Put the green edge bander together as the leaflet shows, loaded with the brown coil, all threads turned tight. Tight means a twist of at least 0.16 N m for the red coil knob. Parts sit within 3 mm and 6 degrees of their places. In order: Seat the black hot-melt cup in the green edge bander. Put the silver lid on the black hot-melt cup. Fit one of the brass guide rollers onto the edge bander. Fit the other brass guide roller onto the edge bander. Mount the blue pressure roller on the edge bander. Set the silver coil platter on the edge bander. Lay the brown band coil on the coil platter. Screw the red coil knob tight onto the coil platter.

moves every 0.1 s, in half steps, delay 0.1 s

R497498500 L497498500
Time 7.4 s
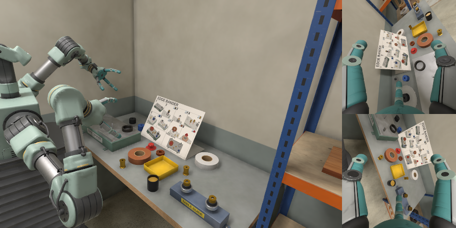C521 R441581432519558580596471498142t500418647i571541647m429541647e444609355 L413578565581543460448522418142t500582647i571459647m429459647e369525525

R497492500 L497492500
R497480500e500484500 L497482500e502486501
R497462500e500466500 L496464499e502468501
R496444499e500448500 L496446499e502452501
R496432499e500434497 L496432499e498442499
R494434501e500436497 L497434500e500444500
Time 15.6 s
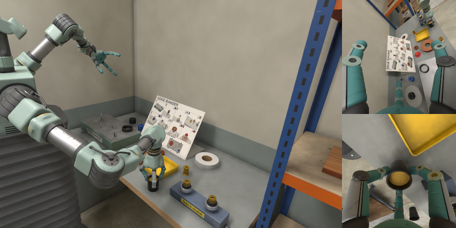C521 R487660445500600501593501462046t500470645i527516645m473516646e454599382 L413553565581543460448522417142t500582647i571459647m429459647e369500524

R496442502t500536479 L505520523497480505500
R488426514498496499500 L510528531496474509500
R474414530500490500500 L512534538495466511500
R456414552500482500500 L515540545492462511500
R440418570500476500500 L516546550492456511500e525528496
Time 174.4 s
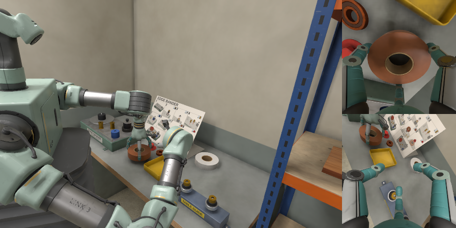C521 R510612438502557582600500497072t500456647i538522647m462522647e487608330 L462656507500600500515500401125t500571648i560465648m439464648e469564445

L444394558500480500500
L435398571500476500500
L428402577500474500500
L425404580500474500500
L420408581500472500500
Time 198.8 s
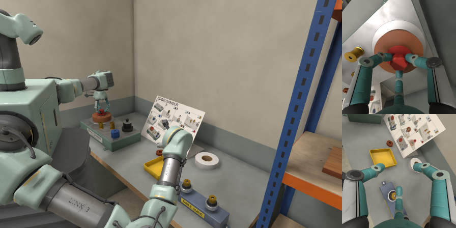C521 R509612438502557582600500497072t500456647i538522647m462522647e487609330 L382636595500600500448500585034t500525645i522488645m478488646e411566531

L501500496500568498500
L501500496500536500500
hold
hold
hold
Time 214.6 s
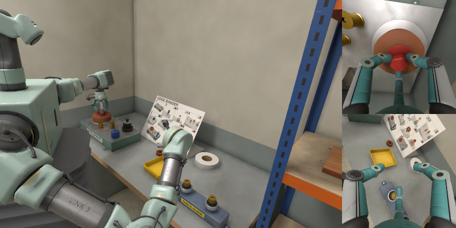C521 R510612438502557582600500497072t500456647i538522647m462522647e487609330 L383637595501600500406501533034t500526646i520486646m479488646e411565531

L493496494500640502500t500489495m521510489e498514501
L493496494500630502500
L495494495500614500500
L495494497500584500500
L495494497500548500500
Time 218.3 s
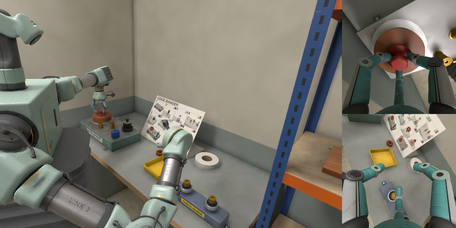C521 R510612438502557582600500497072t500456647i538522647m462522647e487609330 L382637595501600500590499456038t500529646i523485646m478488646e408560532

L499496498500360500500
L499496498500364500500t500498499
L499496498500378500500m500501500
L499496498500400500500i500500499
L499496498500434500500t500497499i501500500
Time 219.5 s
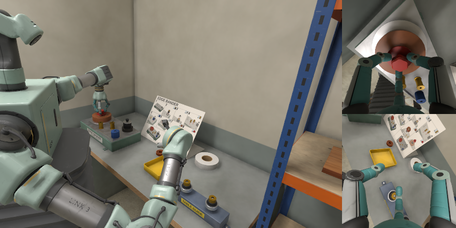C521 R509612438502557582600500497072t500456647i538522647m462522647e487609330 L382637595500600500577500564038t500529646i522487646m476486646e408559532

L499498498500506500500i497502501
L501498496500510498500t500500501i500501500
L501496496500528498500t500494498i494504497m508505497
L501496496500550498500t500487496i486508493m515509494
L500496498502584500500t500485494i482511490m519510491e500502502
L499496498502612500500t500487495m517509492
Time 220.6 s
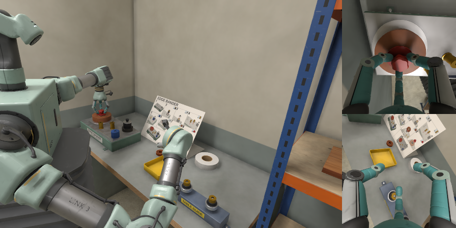C521 R509612438502557582600500497072t500456647i538522647m462522647e487609330 L382637595500600500592500461034t500527646i520488646m478487645e408560532

L498496493502640500500t500488495i483511490m517509492
L498494493500640500500
L495494495500640500500e496506501
L495494495500640500500t500488496
L495494495500640500500
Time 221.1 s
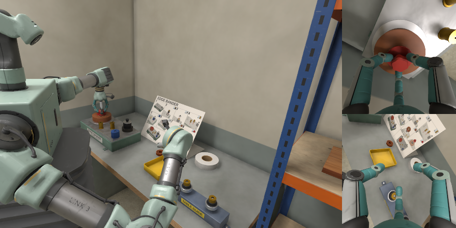C521 R510612438502557582600500497072t500456647i538522647m462522647e487609330 L383637595501600500518500402034t500527645i520488646m479487645e409560532

L493494494500640500500
L493494494502640500500
L493494494502640500500
L493494494502640500500e502510500
L493494496502640500500e498508501
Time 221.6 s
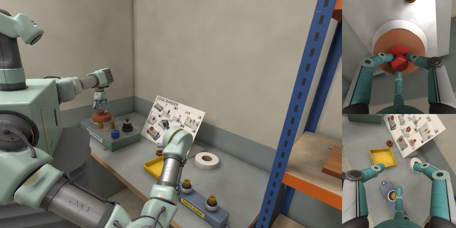C521 R510612438502557582600500497072t500456647i538522647m462522647e487609330 L383637595501600500427501431034t500527646i520488646m479487645e409563532

L493494496502640500500e498508501
L492494498502640500500e498508501
L492494498501640502500
L494494499501640502500
L494494499502640500500
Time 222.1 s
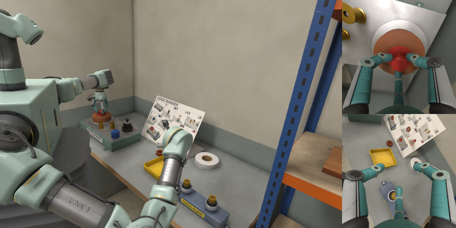C521 R510612438502557582600500497072t500456647i538522647m462522647e487609330 L383637595501600500403501524034t500526645i520487646m479486645e410564532

L494494499502640500500t500489496i482512490m516511492
L494494499502636500500
L494494499502622500500
L496494499502600500500
L496494499500566500500
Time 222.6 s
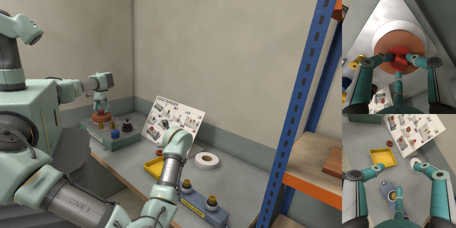C521 R509612438502557582600500497072t500456647i538522647m462522647e487609330 L382637595501600500462500593034t500526646i520487646m479487646e410567531

hold
hold
hold
hold
Lt500492497i486510493m513508494
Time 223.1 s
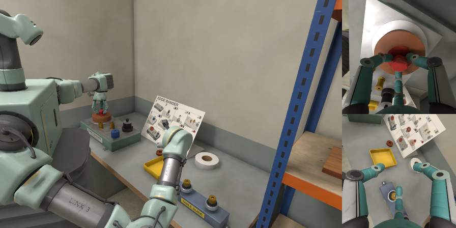C521 R509612438502557582600500497072t500456647i538522647m462522647e487609330 L382637595501600499483501599034t500526646i520487646m479487646e410568531

L496494499502496500500t500497499i495503498m505503498
L496494499502494500500t500501500i501500500m499500500
L496494499502488500500t500502500i502499500m498499500
L496496499500470500500t500502500
L498496500500448500500
L499496498500416500500t500499500e495486505
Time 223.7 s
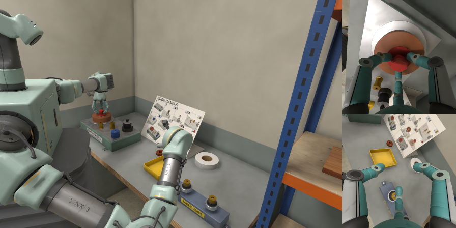C521 R510612438502557582600500497072t500456647i538522647m462522647e487609330 L382637595500600500470500595040t500529646i522486646m476484646e410568532

L499496498500388500500t500499500
L499496498500370500500
L499496498500362500500
L500496498500362500500
L499496498498360500500m501502499
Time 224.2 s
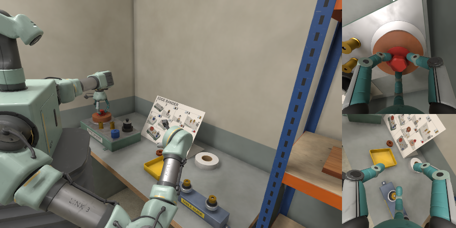C521 R509612438502557582600500497072t500456647i538522647m462522647e487609330 L382637595500600500408500538040t500528646i524486646m476485646e410565532

L499498498500360498500
L499496498500360498500m501500500
L499496498500360500500i497500499
Re499500504 L500496498498360500500e493488502
L499496498498360500500i496500499
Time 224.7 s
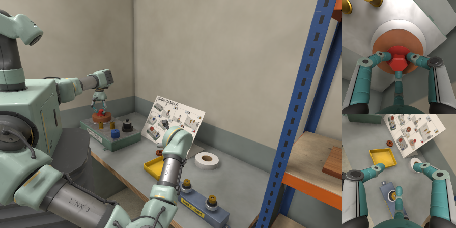C521 R510612438502557582600500497072t500456647i538522647m462522647e487609330 L382637595500600500417500444040t500528646i524486646m477485646e409563532

L499496498500360500500i496500499
L497496497500360500500
L497498497500360500500
L499498498500360500500
L499496498500360500500i497501499
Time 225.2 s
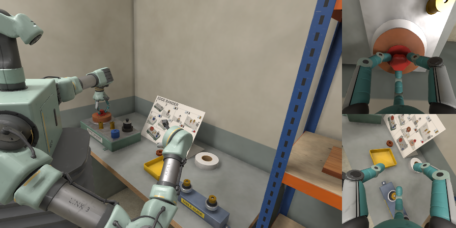C521 R510612438502557582600500497072t500456647i538522647m462522647e487609330 L382637595500600500502500400039t500528646i523485646m477485646e408561532

L499496498498360500500
L499496498500360500500i497501499e493490502
L499496498500360500500
L499496498500360500500t500499499
L499496496500360500500
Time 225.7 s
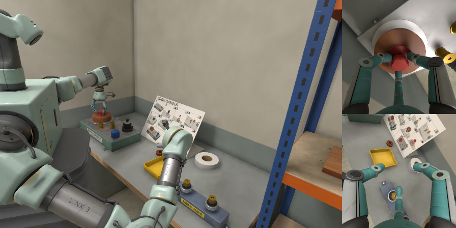C521 R509612438502557582600500497072t500456647i538522647m462522647e487609330 L382637595500600500585500447038t500529646i521486645m477485646e407559532

L499496496500360500500i499501500
L499496498500360500500
L499496498500364500500
L499496498500378498500t500499500i499500500m500501500
L499496496500400500500i501500500
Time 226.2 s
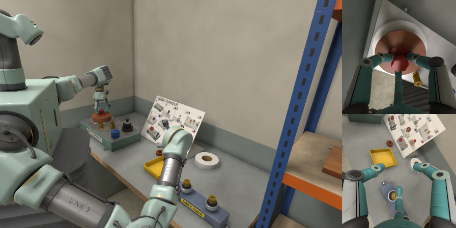C521 R509612438502557582600500497072t500456647i538522647m462522647e487609330 L382637595500600500592500540038t500528645i521486646m476484646e407559533

L501496496500434500500m500501500
L500496498500466500500
hold
Li500499500m500501499
Lt500501500m500502499
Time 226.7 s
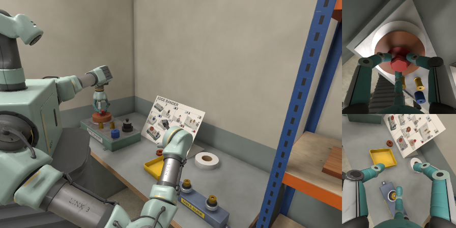C521 R509612438502557582600500497072t500456647i538522647m462522647e487609330 L382637595501600500577500564040t500528645i522486646m475485646e407559533

hold
Lt500498501i498503501m498500501
L499496496500502500500t500498501i498503501
L499496496500504500500t500497501
L499496496500506500500t500496501i501500500
L499498496500518500500t500498499i496503498m503502499
L499498496500538500500t500495497i491506496m508505497e498498500
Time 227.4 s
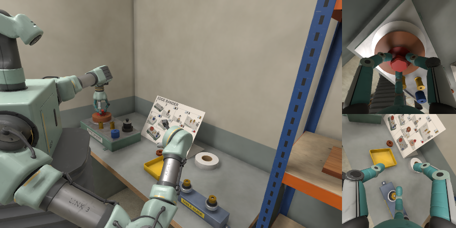C521 R509612438502557582600500497072t500456647i538522647m462522647e487609330 L382637595500600500579500562038t500525647i522487647m474485646e407559533

L497498495500570500500t500495497i489506496m509505497
L499496496502602500500t500493497i489507495m509505497
L499496496502624500500t500491497i488507495m511506496
L499496496502636500500t500490497i487508494m512506496
L497496495500640500500
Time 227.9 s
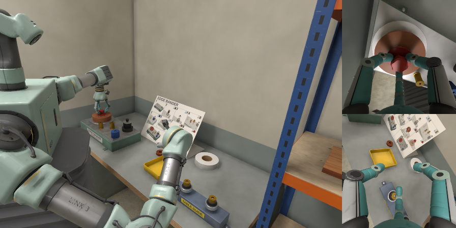C521 R510612438502557582600500497072t500456647i538522647m462522647e487609330 L382637595500600500600500498035t500525646i520488646m476487646e408559532

L497496495500642500500t500490496i486508493m512506495
L497496497500642500500t500488495i484509492m514507494e496504501
L495496497500642500500t500486494i482510491m516508493
L495496497500642500500i482511491m517509493
L495496497502642500500
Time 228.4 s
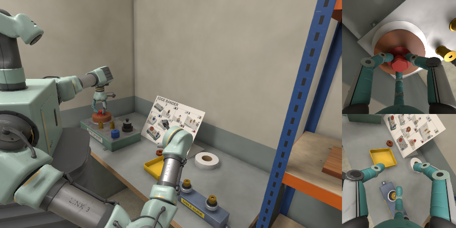C521 R510612438502557582600500497072t500456647i538522647m462522647e487609330 L383637595501600500552499415034t500525646i520489646m477487646e408560532

L495496497502642500500
L494496499502642500500
L494496499502642500500
L494496499500642500500e496506501
L494496499502632500500
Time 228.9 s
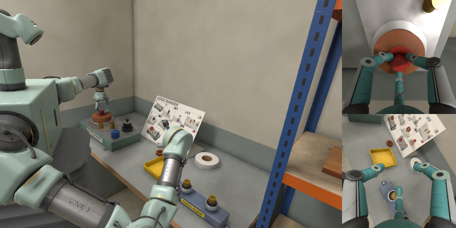C521 R510612438502557582600500497072t500456647i538522647m462522647e487609330 L383637595500600500455500410034t500525646i521489646m478487646e409562532

L494496501502614500500
L494496501502584500500
L496496501502548500500i480509490m514509493
hold
L496496501500506500500
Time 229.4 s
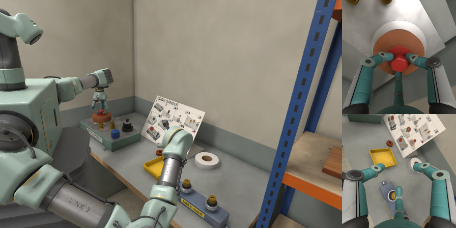C521 R510612438502557582600500497072t500456647i538522647m462522647e487609330 L383638595500600500414500448034t500525646i521489646m478486646e409562532

hold
hold
hold
L496496501502510500500
L496496501502520499500
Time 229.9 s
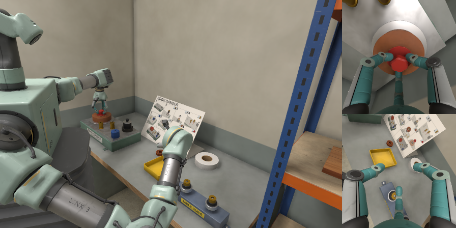C521 R510612438502557582600500497072t500456647i538522647m462522647e487609330 L383638595500600499413500450034t500525646i521489646m478487645e408562532

L496496501502530499500
L496496501502532500500
L495496503502534500500
L495496503502534500500
L495496503502534500500m514510493
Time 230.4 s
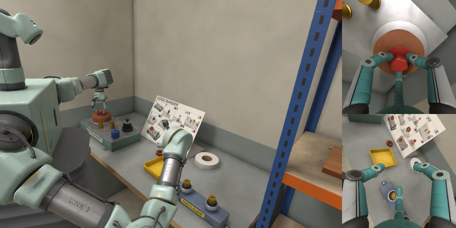C521 R510612438502557582600500497072t500456647i538522647m462522647e487609330 L382638595501600499404500471034t500525646i521489646m478486646e409563532

L496496501502534500500
L498496501502534500500
L498496501502534500500
L497496503502534499500
L497496503502534499500
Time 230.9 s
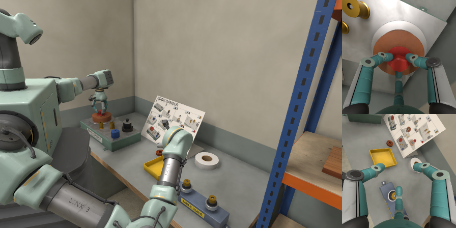C521 R510612438502557582600500497072t500456647i538522647m462522647e487609330 L382638595500600499400500496034t500525646i521489646m478486646e409564532

L497496503502534499500
L498496501502534500500
L498496501502534500500
L498496501502534500500
L497496503502534500500
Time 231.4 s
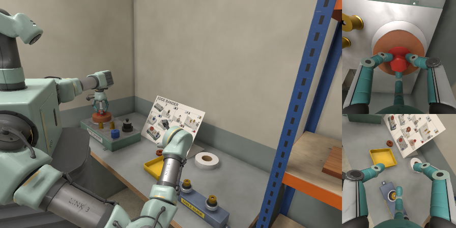C521 R510612438502557582600500497072t500456647i538522647m462522647e487609330 L382638595500600500402501521034t500524646i520488646m477487646e409565532

L499496504502534500500e498498501
L499496504502534500500
L500496502502536499500
L500496502502536499500
L499496504502536499500
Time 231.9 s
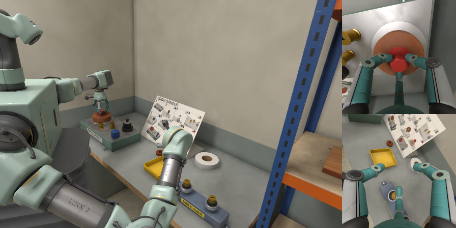C521 R509612438502557582600500497072t500456647i538522647m462522647e487609330 L382638594501600500410501544034t500524646i519486646m475487646e409564532

L501496504502536500500t501487494i483514490m518509492
L501494504502534500500
L501494502502528500500
L501496502502520500500t501487495i484516491m518507493
L501496502500516500500
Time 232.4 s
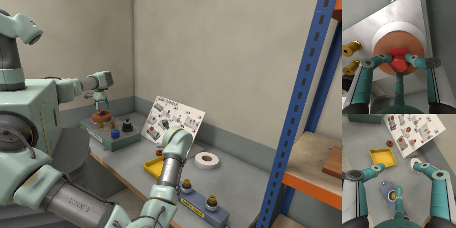C521 R509612438502557582600500497072t500456647i538522647m462522647e487609330 L382638595500600500422500562034t500524645i518485646m475489646e409565532

L501496502500514498500t501487495i485517491m519505493
L501496502500512498500i485518490m519504493
L502496500502512499500
hold
Li486519490m519503493
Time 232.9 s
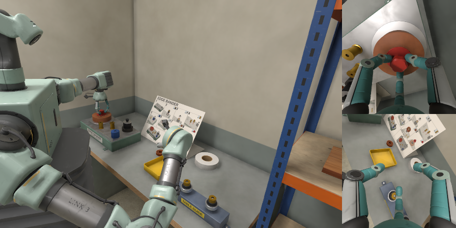C521 R509612438502557582600500497072t500456647i538522647m462522647e487609330 L382638595500600500427501568034t500524646i519485646m475489646e409565532

hold
Li486520490m519502494
hold
hold
Lt500493497i492509496m509502497
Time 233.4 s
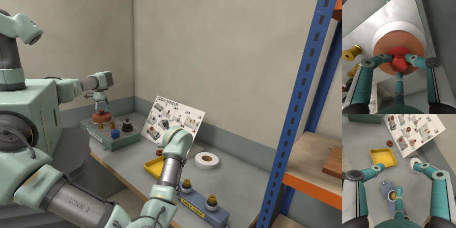C521 R509612438502557582600500497072t500456647i538522647m462522647e487609330 L382638595500600500427500569034t500524646i519485646m476488646e409565532

L500496500500498500500t500499500i499500500m500501500
L500496500500496500500t500501500i501499500m499499500
L500496500500490500500t500503500i502499500m498499500
L500496500500472498500t500503500i502500500m498498500
L500496498500448498500m498499500
L500496498500414500500m501500500
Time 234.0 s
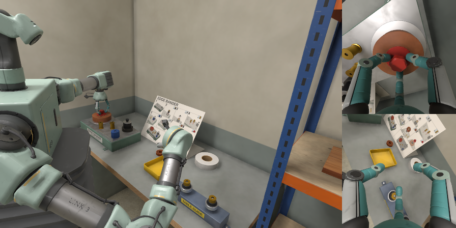C521 R510612438502557582600500497072t500456647i538522647m462522647e487609330 L382637595500600500421501562041t500527646i523483647m473487646e409565532

L501496496500388500500i499500499
L500496498500368500500
L500496498500362500500m501501500
L499496498500358500500
Re501500506 L499496498500358500500e496488501
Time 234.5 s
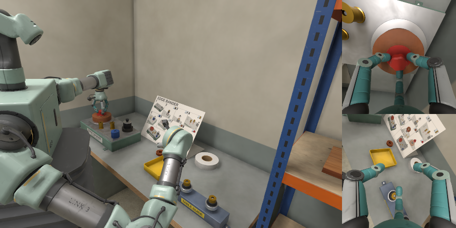C521 R510612438502557582600500497072t500456647i538522647m462522647e487609330 L382637595501600500401501485041t500528646i523483646m474487646e409563532

L500496498500358500500i499499500
L501496496498360500500
L501496496498376500500
L501498496500398500500t500499499
L500498498500434500500i500501500
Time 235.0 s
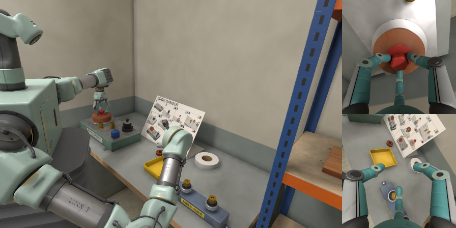C521 R509612438502557582600500497072t500456647i538522647m462522647e487609330 L383637595500600500456500410041t500529646i522482646m475488646e408561532

hold
L499496498t500498499
hold
hold
Lt500502501i498505501m503500501
L499496498500502500500i498505500m504500500
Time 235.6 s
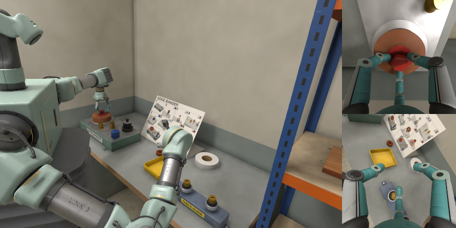C521 R509612438502557582600500497072t500456647i538522647m462522647e487609330 L383638595500600500476500403041t500529646i522483646m475488646e408561532

L499496498500504500500t500502501i497505500m505501500
L499496498500508500500i497503500m505502500
L499496496500514500500t500497499i495503498m505502498
L499496496502518500500t500490497i488507494m512506495
L499496496502524500500t500485495i481511490m518509491
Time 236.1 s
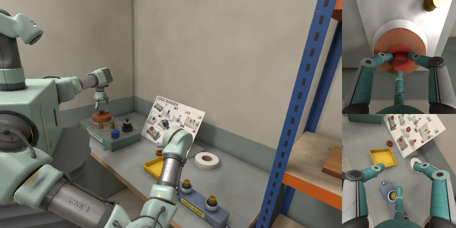C521 R509612438502557582600500497072t500456647i538522647m462522647e487609330 L383637596500600500471500404037t500530646i520487647m478488647e408562532

L499496496500530500500t500486495i482512490m519510490
L497496495500534500500i483513490m520509490
L497496497500536500500m521508490
L497494497500536500500i485514491m521506490
L497494497500534500500i486516491
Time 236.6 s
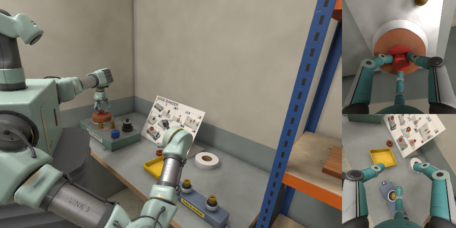C521 R510612438502557582600500497072t500456647i538522647m462522647e487609330 L383638595500600500452500412034t500528646i517485646m477492646e409562532

L497494497500528498500i487517491m522503491
L497494497502522499500
L499496496500496500500i488519491m523501491
hold
Lt500486495i488521490m522500491
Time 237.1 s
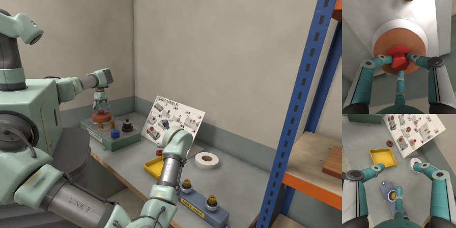C521 R509612438502557582600500497072t500456647i538522647m462522647e487609330 L383638596501600500442500419034t500528646i517484646m478492646e408562532

L499496496
hold
Lt500490497i490514494m515502495
Lt500497499i497504499m504501499
Lt500501500i501500500m499500500
Lt500502500i502499500m498499500
Lt500503500i502500500m498499500
Lt500502500
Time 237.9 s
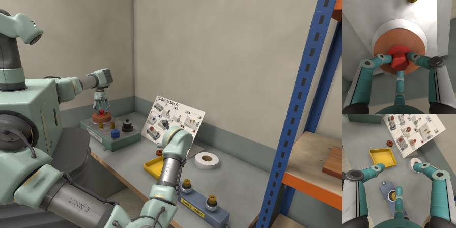C521 R509612438502557582600500497072t500456647i538522647m462522647e487609330 L383638595500600499444500417038t500530646i519483647m476490646e408562532

Lt500500499
Lt500497500
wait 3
L499494498
L499486498
L499472498t500499499
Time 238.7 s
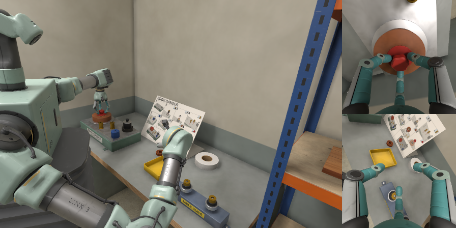C521 R509612438502557582600500497072t500456647i538522647m462522647e487609330 L383637595500600499444500417039t500529646i520484647m475490646e408562532

L499454494504500499500
L498438491510500500500t500498499
L500428484521500499500
L499424477529500499500t500500501i505499500m499497500
L499424471537500499500t500502501i506500500m499496500
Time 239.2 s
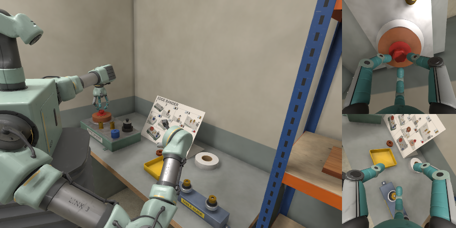C521 R509612438502557582600500497072t500456647i538522647m462522647e487609330 L383626594501600508444508417038t500528646i521483647m475489646e416554529

L497424468541500500500i505501500
L497430470543500500500i503501500m499498500
L496436472541500500500
L496444476535500498500t500501500m499499500
L495454478529500499500
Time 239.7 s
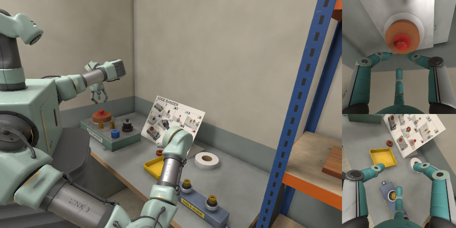C521 R510612438502557582600500497072t500456647i538522647m462522647e487609330 L383612590502593537444531423044t500530646i526484647m474486646e430547519

L496464483521500499500
L497474487515500499500
L500484492508500500500
hold
L499496498
